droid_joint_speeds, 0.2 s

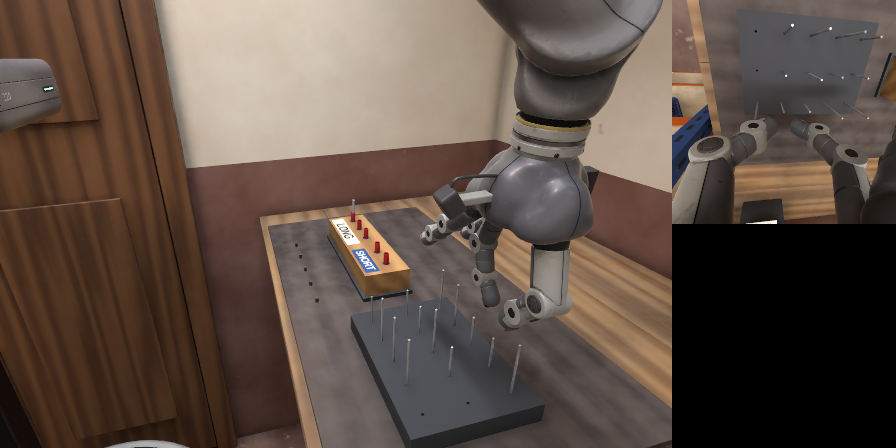R joints 32 64 8 68 -17 60 -132, 670 -276 139, 0 13 -99, 2 99 13, 13, tips 0 -19 176, 30 125 157, 0 17 178, -30 125 157. Torso joints 924. Camera 399 -584 397, 24 89 -40, 96 -27 -3

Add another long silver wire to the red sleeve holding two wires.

[0.12, 0.20, -0.01, -0.36, -0.07, 0.20, -0.21, 0.91, 0.000, 0.000, 0.000, 0.000, 0.000, 0.000, 0.000, 0.000, 0.000, 0.000, 0.000, 0.000, 0.000]
